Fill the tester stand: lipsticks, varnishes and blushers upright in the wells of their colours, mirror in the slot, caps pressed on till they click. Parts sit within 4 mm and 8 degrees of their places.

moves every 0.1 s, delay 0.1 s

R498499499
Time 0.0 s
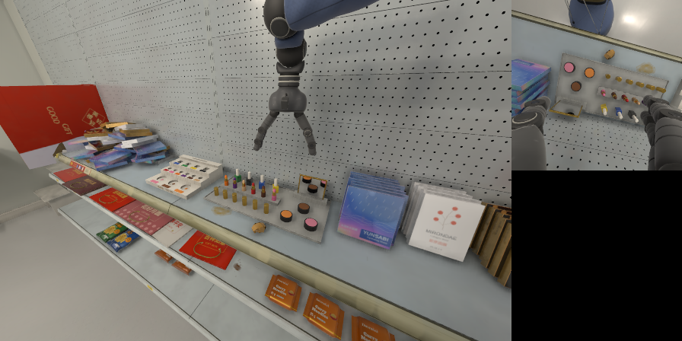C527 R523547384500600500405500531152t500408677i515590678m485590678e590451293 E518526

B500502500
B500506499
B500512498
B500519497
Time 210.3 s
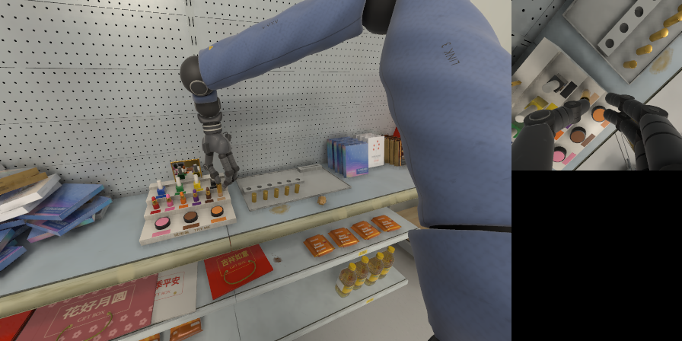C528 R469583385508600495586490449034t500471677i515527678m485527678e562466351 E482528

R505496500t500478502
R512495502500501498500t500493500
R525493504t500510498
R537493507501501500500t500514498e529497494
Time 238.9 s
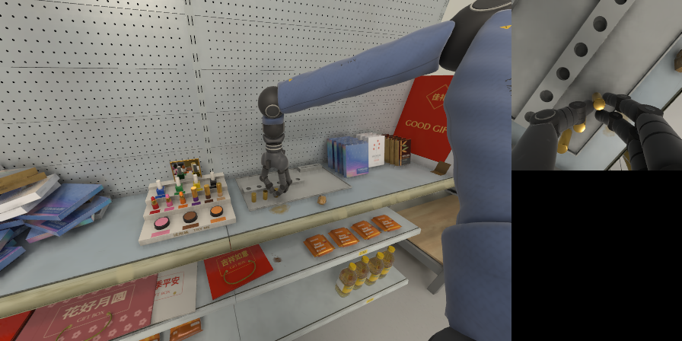C528 R520604396507600498581493442005t500485675i515519678m485508675e606482351 E482528

R499490498
R499487498
R499488498
R499492499
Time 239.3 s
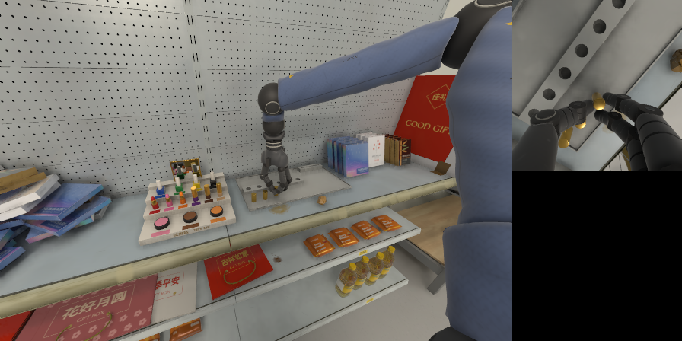C528 R520600396507600498581493442005t500485675i515519678m485507675e607480350 E482528

hold
hold
hold
hold
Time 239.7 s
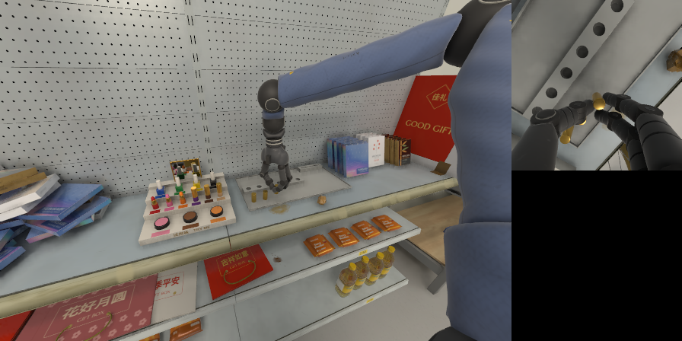C528 R520599396507600498581493442005t500485675i515519678m485507675e607480349 E482528

R499492498i500484495m500499500
R497485498
R489475496
R480469494e485484495
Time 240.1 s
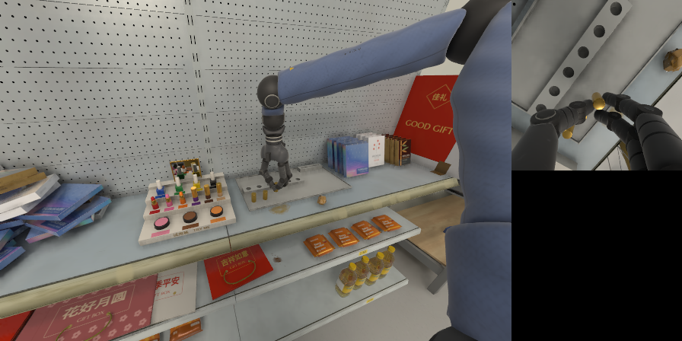C528 R518593395507600498581493442005t500485675i515518679m485506675e605477348 E482528

R469467491500500499500e474480496
R459470489e466481500
R453475488500500499500e462485503
R452480488500500499500e460488504
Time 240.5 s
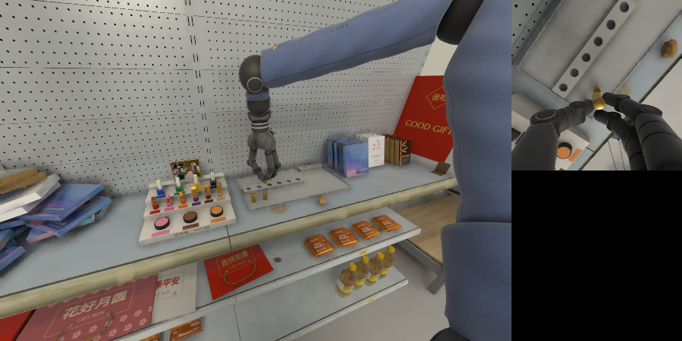C528 R502581392508600499581492441005t500485675i515518679m485506675e592469347 E482528

R450485487e458490505
R450487487500500499500
R449489486
R447491486
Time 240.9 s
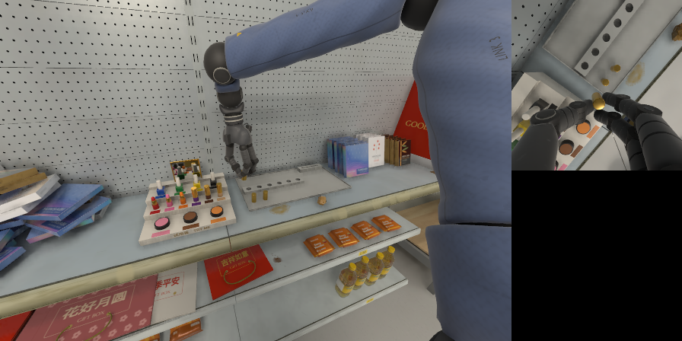C528 R481576387510599499581491442005t500485675i515518679m485506675e573464348 E482528

R448493486e455495501
R448495487500500500500e450486490
R447496486t500509497i500484493e449488489
R448498486501500500500
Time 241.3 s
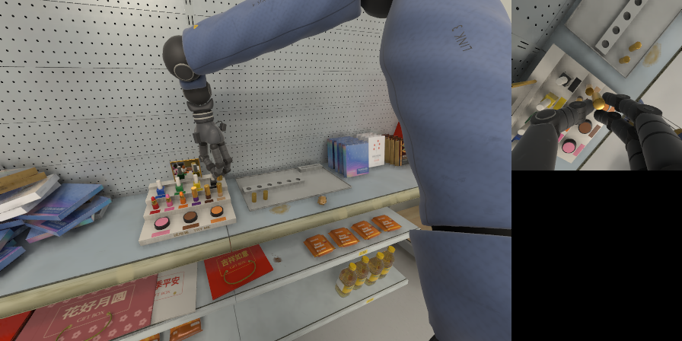C528 R459574381511599499581490442005t500485675i515518679m485506675e552459345 E482528

R449500487501500500500
R451502488
R455505488500500500500
R462506489
